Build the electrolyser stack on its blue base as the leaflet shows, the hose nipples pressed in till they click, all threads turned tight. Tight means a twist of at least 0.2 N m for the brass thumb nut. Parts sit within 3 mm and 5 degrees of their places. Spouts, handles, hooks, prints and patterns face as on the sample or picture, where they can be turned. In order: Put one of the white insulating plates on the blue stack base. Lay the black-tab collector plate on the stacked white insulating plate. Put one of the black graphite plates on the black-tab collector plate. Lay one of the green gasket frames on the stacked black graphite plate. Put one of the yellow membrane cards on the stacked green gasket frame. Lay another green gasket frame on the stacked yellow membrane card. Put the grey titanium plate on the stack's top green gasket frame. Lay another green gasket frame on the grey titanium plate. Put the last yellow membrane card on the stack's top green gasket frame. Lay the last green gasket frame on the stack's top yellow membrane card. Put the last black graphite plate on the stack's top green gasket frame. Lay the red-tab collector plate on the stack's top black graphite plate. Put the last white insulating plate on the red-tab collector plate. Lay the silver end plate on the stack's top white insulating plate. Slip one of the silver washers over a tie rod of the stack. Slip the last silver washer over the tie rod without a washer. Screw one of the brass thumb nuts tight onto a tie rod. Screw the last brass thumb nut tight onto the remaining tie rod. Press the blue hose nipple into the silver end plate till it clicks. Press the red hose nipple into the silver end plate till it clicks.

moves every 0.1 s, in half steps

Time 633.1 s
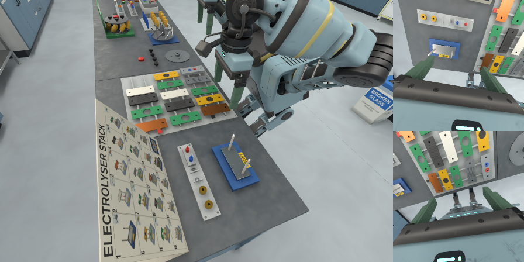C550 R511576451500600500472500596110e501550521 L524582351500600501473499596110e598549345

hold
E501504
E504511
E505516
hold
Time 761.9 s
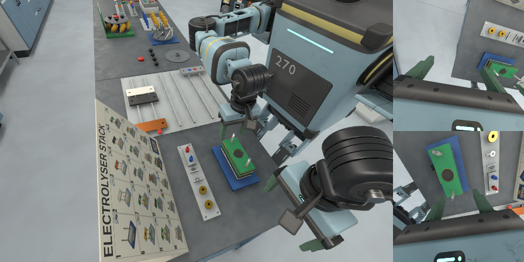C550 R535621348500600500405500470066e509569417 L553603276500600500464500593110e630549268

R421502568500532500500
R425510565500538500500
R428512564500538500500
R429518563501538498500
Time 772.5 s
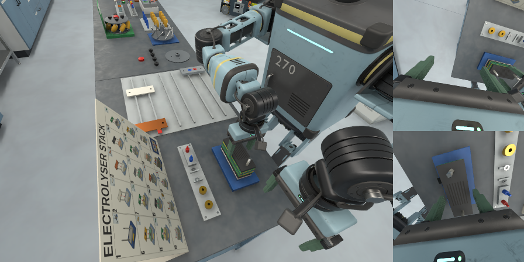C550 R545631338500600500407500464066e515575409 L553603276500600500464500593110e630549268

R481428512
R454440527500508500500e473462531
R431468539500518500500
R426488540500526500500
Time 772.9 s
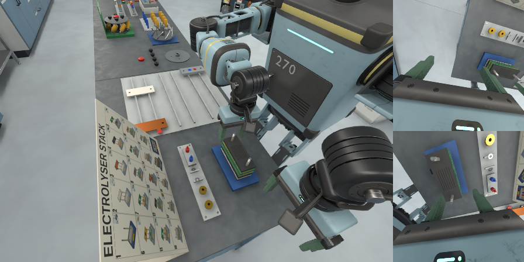C550 R535621344500600500404500472066e510569416 L553603276500600500464500593110e630549268

R433498535501532498500
R440506532501536498500
R442510531500538500500
R442514531502538501500
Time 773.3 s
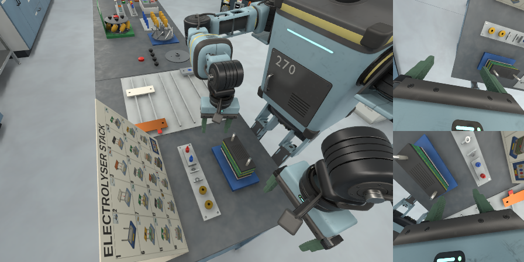C550 R522622351500600500400500499066e504570425 L553603276500600500464500593110e630549268

R442516531502538501500
R442518531500536500500
R443520530500536500500e487504539
R443522530500538500500
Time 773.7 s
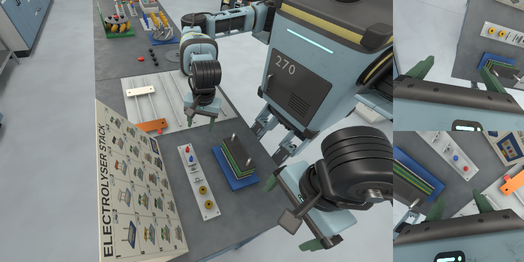C550 R509626358500600500403500526066e501572433 L553603276500600500464500593110e630549268

R444522528500538500500
R445524531500536500500
R445524531500536500500
R445524531500536500500
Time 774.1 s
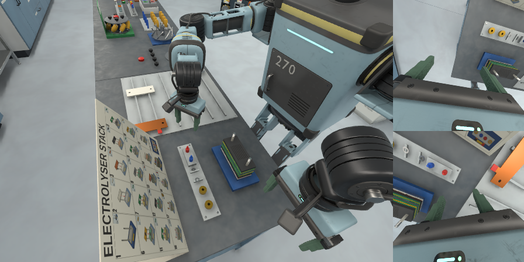C550 R498631364501600500414500552066e500574440 L553603276500600500464500593110e630549268

R446524529500536500500
R446524529500538500500
R446524529500538500500
R444524528499536502500
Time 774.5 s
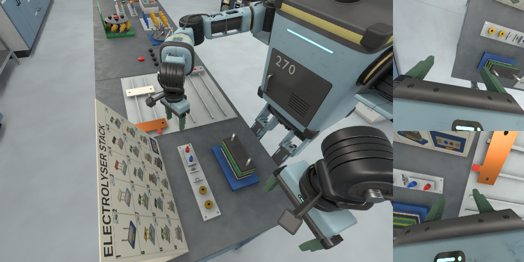C550 R486636370501600500432500573066e499577446 L553603276500600500464500593110e630549268

R443526530499536502500e498504520
R445526531500536500500
R445524531500536500500
R441526533500534500500
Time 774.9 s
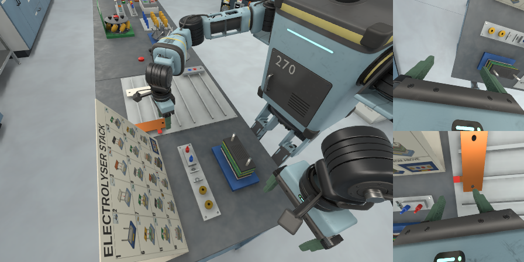C550 R474642377501600500454500589066e499579449 L553603276500600500464500593110e630549268

R437526533500528500500
R447522527500518500500
R466518519
R483508509
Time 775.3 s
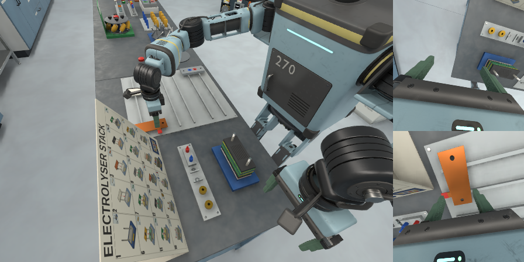C550 R464646382501600500464500593066e499581450 L553603276500600500464500593110e630549268

hold
hold
R500500500
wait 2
R490508497
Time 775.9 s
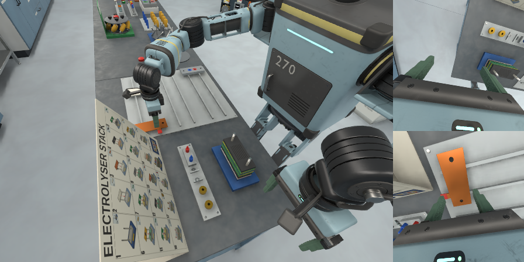C550 R464646382500600500464500593066e499581450 L553603276500600500464500593110e630549268

R481518493
R479530492
R480538495
R488536497
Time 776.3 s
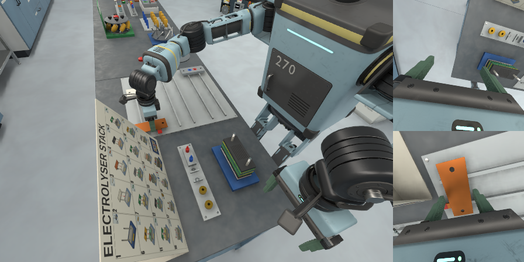C550 R460653381501600500464500593066e501583445 L553603276500600500464500593110e630549268

R497524498
R500510500
hold
hold
R500500500499500502486
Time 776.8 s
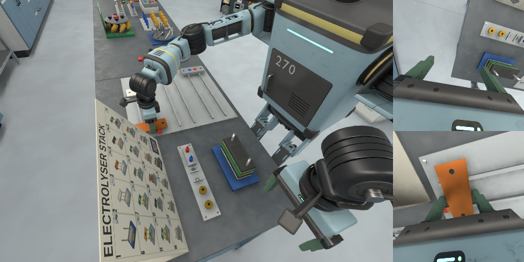C550 R460655381501600500464500593066e501585444 L553603276500600500464500593110e630549268

hold
hold
hold
R500494500
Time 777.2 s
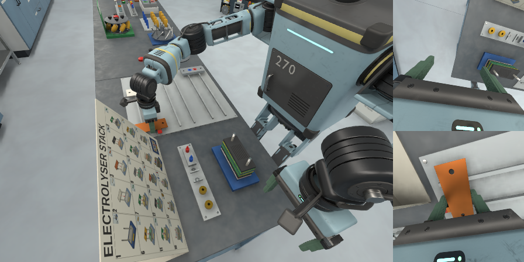C550 R460655381500600500463500593056e501585444 L553603276500600500464500593110e630549268

R500482500
R504458498500498500500
R510432494500496500500e489462512
R527422486500486500500
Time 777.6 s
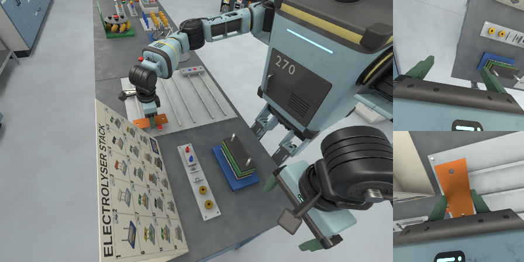C550 R461645380499600500461500592056e500581446 L553603276500600500464500593110e630549268

R548434477501474498500
R562450469501466498500
R563458467500462500500
R563462467500460500500
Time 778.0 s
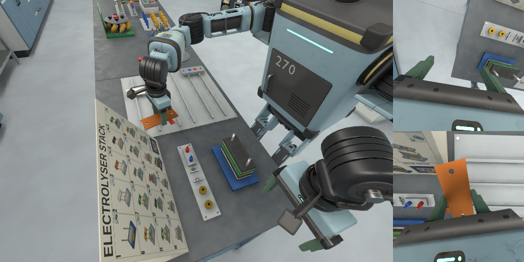C550 R474635374500600500439500579056e499576447 L553603276500600500464500593110e630549268

R564464470500460500500
R565464468500462500500
R562466469500462500500e501480482
R562466469500462500500e501478478
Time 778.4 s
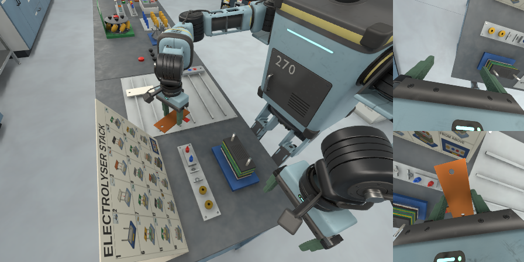C550 R487627367499600500419500558056e499573444 L553603276500600500464500593110e630549268

R565466468500462500500e502482476
R567472468501462498500e504488472
R566472467500462500500
R566476466500462500500
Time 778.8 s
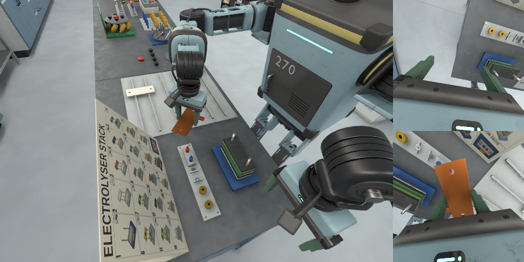C550 R501621360500600500406500533056e500570438 L553603276500600500464500593110e630549268

R567480468500460500500
R568486466500460500500
R568488466500462500500
R571492465501462498500
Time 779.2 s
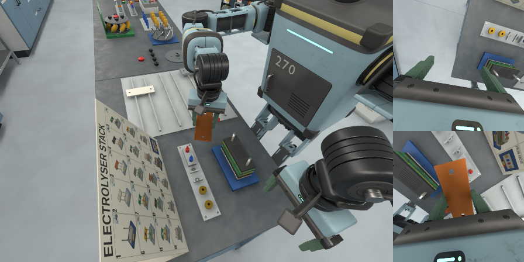C550 R516619353500600500400500504056e502569430 L553603276500600500464500593110e630549268

R571494465500462500500
R568498466500462500500e519494455
R568498466500462500500e522492455
R571498465500464500500e525496452
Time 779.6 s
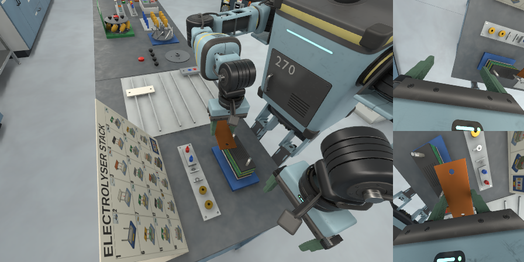C550 R531618346500600500403500476056e507568420 L553603276500600500464500593110e630549268

R574498464498470499500e531498451
R566502469500480500500e528500456
R552504475
R536510482500498500500
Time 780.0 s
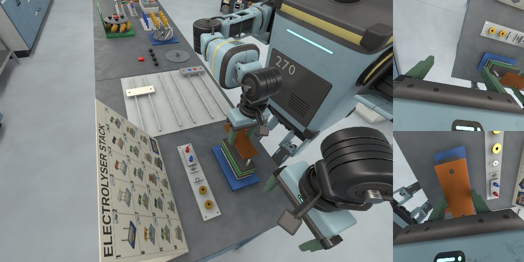C550 R544619339500600500407500464056e513568411 L553603276501600500464500593110e630550268

R520512489
R510516494
R503516499
R502510501
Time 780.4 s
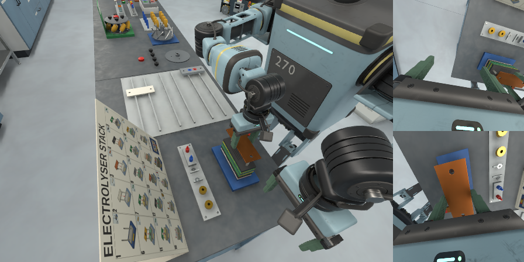C550 R546623338500600500407500464056e514570409 L553603276500600500464500593110e630549268

hold
hold
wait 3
R500500500
R500502500
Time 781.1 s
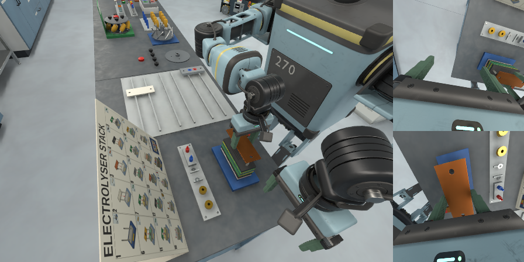C550 R546623338500600500407500464056e514570409 L553603276500600500464500593110e630549268

R500506500
R500508500
R500508500
hold
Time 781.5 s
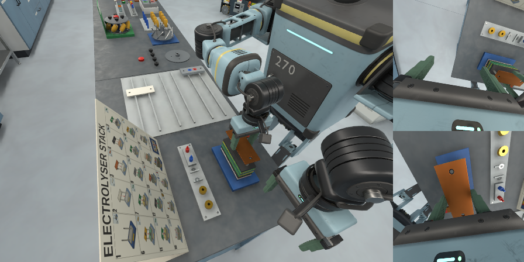C550 R546625338500600500407500464056e514571409 L553603276500600500464500593110e630549268

hold
hold
R500516500
R500532500
R500538500
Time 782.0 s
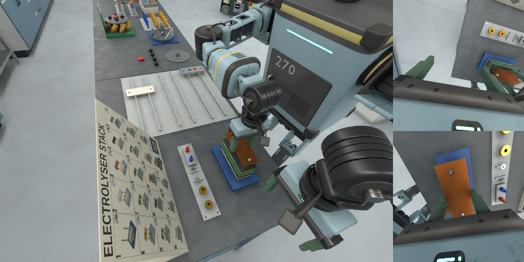C550 R546629338500600500407500464056e514573409 L553603276500600500464500593110e630549268

R500530500
R500520500
R500510500500500500510
hold
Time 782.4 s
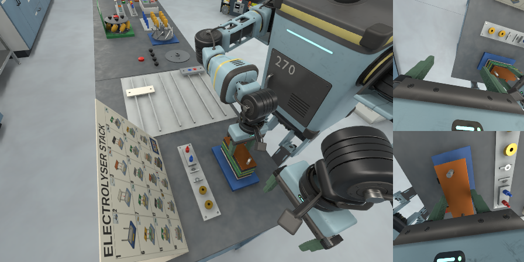C550 R546633338500600500407500464063e515576409 L553603276500600500464500593110e630549268

hold
hold
hold
hold
R500484500
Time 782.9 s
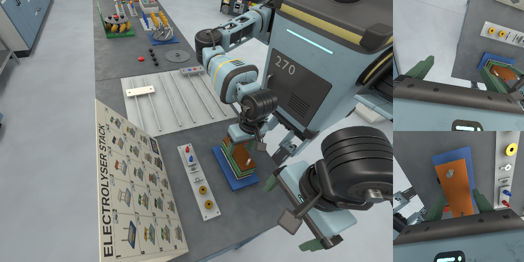C550 R546633338500600500407500464066e515576409 L553603276500600500464500593110e630549268

R498464503
R486442515e485464514
R470434529e473460531
R447452552500508500500e461474556
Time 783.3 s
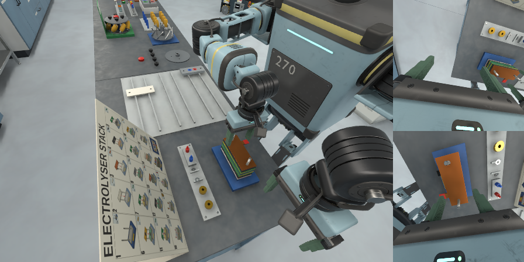C550 R541621343500600500406499465066e512570412 L553603276500600500464500593110e630549268

R429482570501516498500e452494579
R420500578501526498500e455502589
R420508578500532500500e461506591
R421512577500536500500e468506590
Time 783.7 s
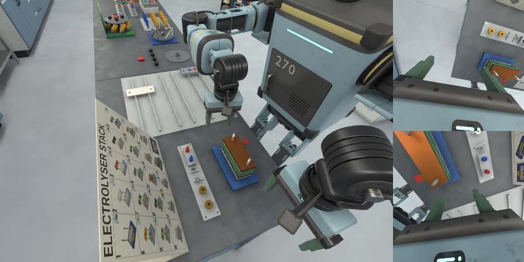C550 R525621359500600499401500484066e502569430 L553603276500600500464500593110e630549268

R422518575500538500500e474508589
R422520575500540500500
R424522576501540498500
R425522574501538498500
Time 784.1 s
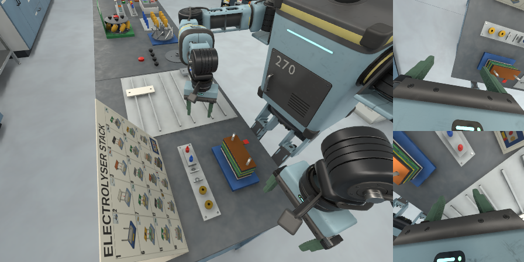C550 R508626375501600500401501514066e498572450 L553603276500600500464500593110e630549268

R425522574502538501500
R424522576502538501500
R422522575500538500500e503502574
R423522573500538500500e506500569
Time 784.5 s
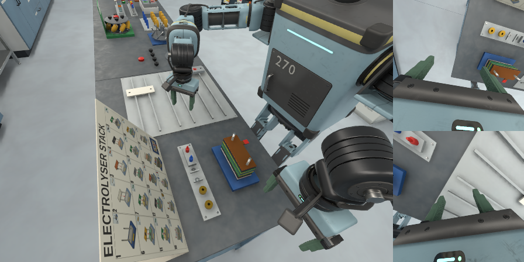C550 R491631391501600500409501541066e498574466 L553603276500600500464500593110e630549268

R423524573500538500500e508502562
R425524574500538500500e511504557
R424524576500538500500e511504553
R422520575499538502500
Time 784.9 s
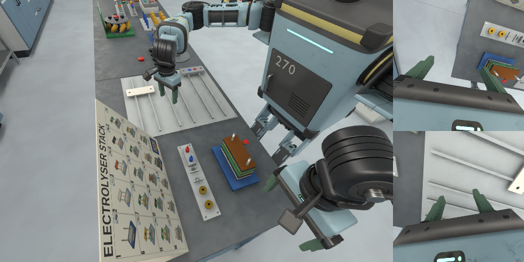C550 R475636407501600499424501565066e500574479 L553603276500600500464500593110e630549268

R424524576502538501500
R423520573502538501500
R423522573500538500500
R424524576500538500500
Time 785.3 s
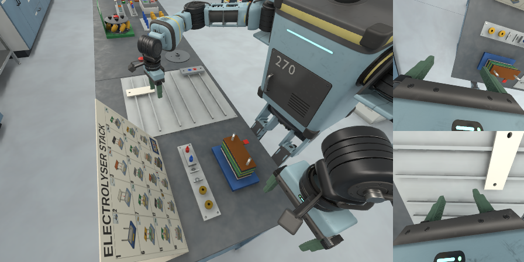C550 R459641423501600500445501584066e502576485 L553603276500600500464500593110e630549268

R425524577499536502500e505500512
R426522572499530502500
R431518566502520501500
R449518551502510501500
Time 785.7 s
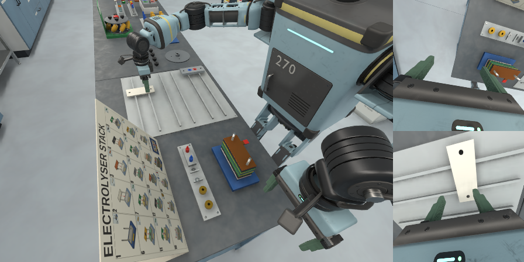C550 R444645438501600500462500593066e502576486 L553603276500600500464500593110e630549268

R465510533
R484504516
R495502504
hold
R500500500
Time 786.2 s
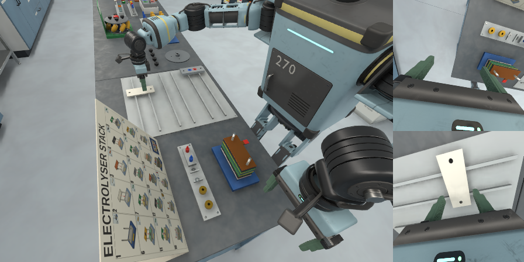C550 R440646441500600500463500593066e502577485 L553603276500600500464500593110e630549268

hold
hold
R491506495
R482516492500502500500
R480532491
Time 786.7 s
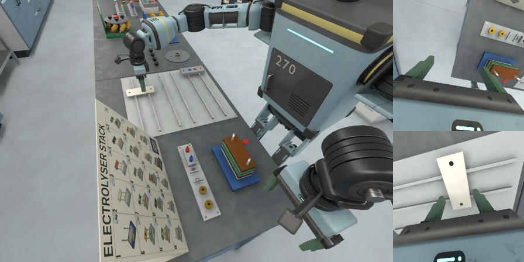C550 R438648440500600500463500593066e502578482 L553603276500600500464500593110e630549268

R483540493
R491534495
R497520498
R499510502
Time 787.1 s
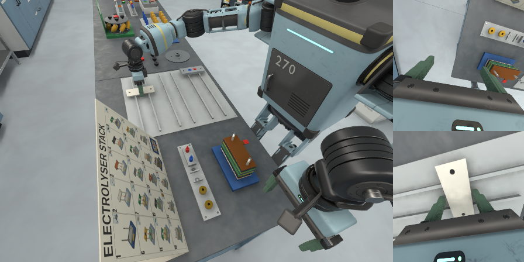C550 R436654439500600500464500593066e501581477 L553603276500600500464500593110e630549268

hold
hold
R500500500500500500487
hold
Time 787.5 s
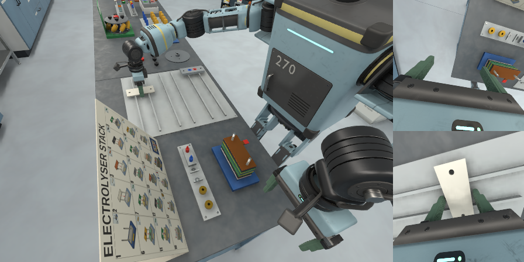C550 R436655439500600500464500593060e501582477 L553603276500600500464500593110e630549268

hold
hold
R500498500
R500486500
R501470498
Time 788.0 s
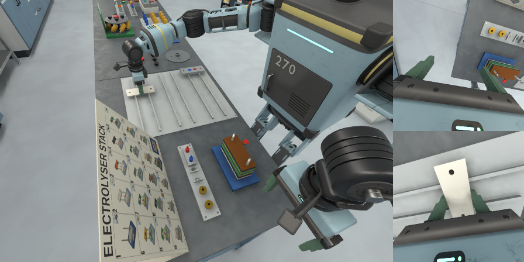C550 R436654439500600500464500593056e501581478 L553603276500600500464500593110e630549268

R509446492500498500500
R524430479500496500500e498464527
R547438455500486500500
R567458437500476500500
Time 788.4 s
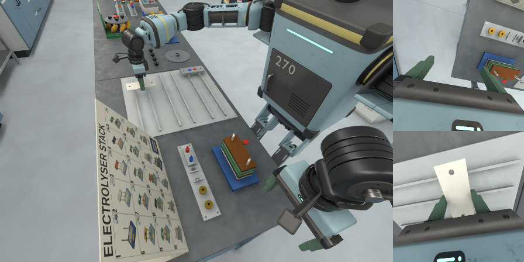C550 R441642435500600500459500591056e501575483 L553603276500600500464500593110e630549268

R577468427500468500500
R581470424501464498500
R581472424499464497500e494490490
R581472424498462499500e494488483
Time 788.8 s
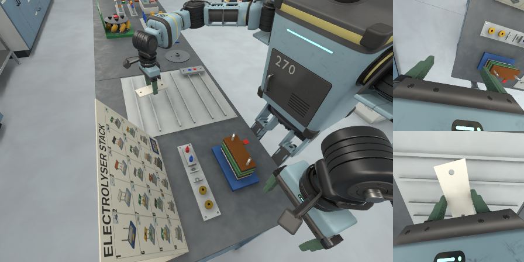C550 R458635419500600500438500578056e501574483 L553603276500600500464500593110e630549268

R581474424500462500500e493490475
R582472423500462500500e491492467
R583476425501462498500e489496459
R581474424501462498500e489494455
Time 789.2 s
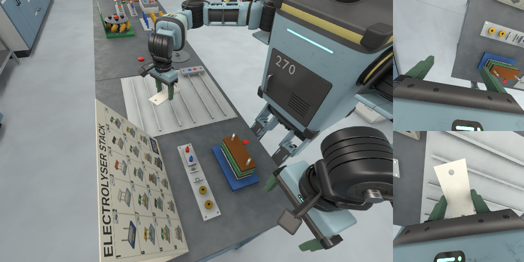C550 R476630403500600500418500558056e499572477 L553603276501600500464500593110e630549268

R579472423498462499500e489492447
R581472424500462500500e492492442
R583472425500462500500e494492434
R581472424500462500500e497490429
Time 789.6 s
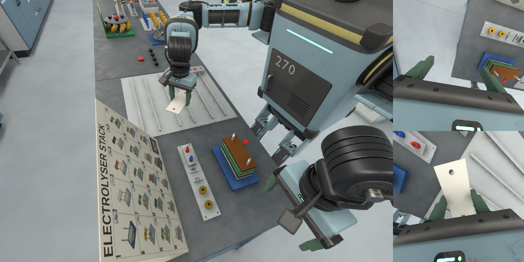C550 R493624387499600500405499532056e497570464 L553603276500600500464500593110e630549268

R580478426501462498500e499492426
R581478424500462500500e502492420
R582482423500462500500e507492416
R584486424498462499500e514494413
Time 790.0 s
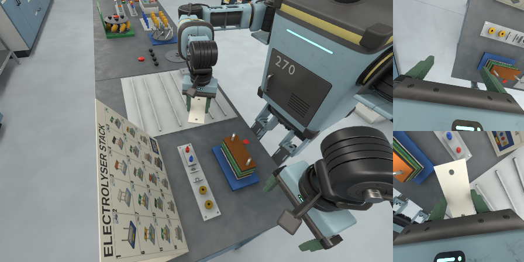C550 R510619371500600500400500504056e498568447 L553603276500600500464500593110e630549268

R584490424498462499500e521494413
R584494424500462500500
R584498424500464500500
R581500424500468500500
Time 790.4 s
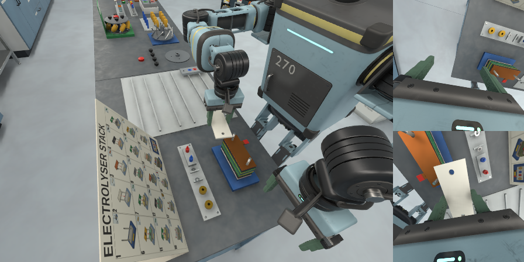C550 R528618354500600500403500477056e503568427 L553603276500600500464500593110e630549268

R574500432500476500500
R565500440500484500500
R550504453498492499500
R536508466
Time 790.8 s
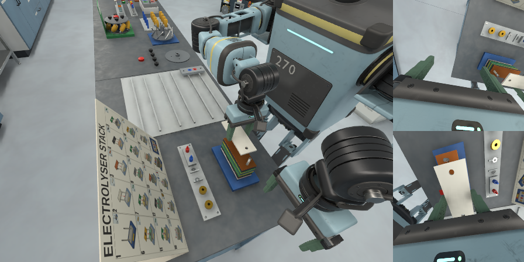C550 R542618341500600500407500464056e512568412 L553603276500600500464500593110e630549268

R521512480e515500479
R513516489
R506516494
R501514498
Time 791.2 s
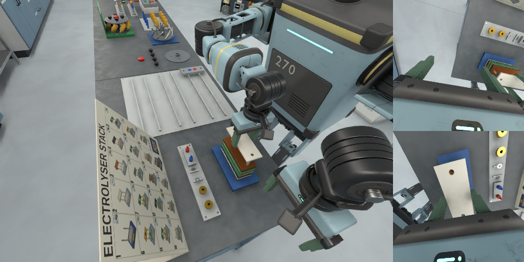C550 R546622338500600500407500464056e514569409 L553603276500600500464500593110e630549268

hold
R500502500
hold
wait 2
R500502500
